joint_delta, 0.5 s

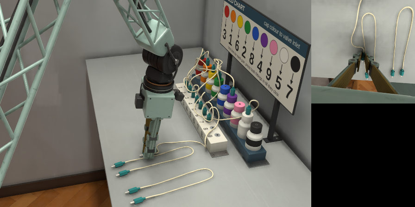R joints 50 32 117 9 37 -143, 462 -462 875, 1 14 -99, -100 7 0, 15. Torso joints 37. Base. Camera -421 -276 1630, 82 -20 -54, -24 -97 -1

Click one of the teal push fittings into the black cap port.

R500501500500499500515 B500500500
